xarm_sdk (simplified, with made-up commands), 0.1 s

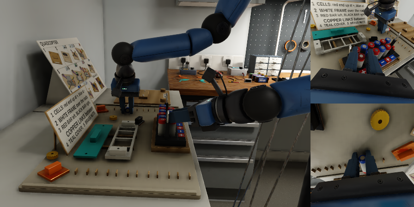R 551 -181 27, -1 -34 -94, 100 0 -1, 20. L 391 69 96, 78 -53 -34, -56 -83 0, 24. Base. Camera 430 685 312, 2 -96 -29, -100 -3 3
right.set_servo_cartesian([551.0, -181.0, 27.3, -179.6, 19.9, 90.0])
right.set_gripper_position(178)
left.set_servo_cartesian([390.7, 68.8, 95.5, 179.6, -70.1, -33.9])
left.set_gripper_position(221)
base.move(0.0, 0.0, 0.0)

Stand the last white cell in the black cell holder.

right.set_servo_cartesian([550.5, -180.5, 34.1, -180.4, 18.3, 89.7])
right.set_gripper_position(0)
left.set_servo_cartesian([390.4, 69.7, 101.3, 179.7, -70.2, -34.0])
left.set_gripper_position(313)
